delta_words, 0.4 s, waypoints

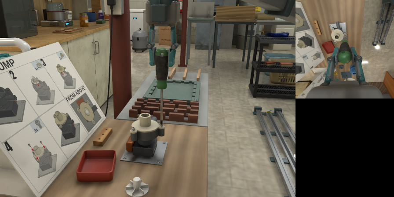R 35 145 660, 0 100 0, 96 0 -27, 32. Base. Camera 407, 0 35 94, 100 0 0

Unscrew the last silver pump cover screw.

R down 2 near 1 ccw 64 close 32 B500500500
